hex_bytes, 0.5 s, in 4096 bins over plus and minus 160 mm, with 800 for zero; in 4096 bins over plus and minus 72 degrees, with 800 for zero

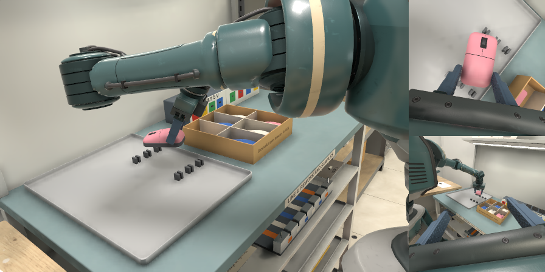R 568 132 747, -100 7 2, 0 -38 93, 110. L -100 353 807, -44 89 11, 20 -2 98, 57. Base. Camera 455, -3 41 91, 100 7 0

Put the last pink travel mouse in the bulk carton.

8008008008008008000007D6B1756F77C6AA974836800800800
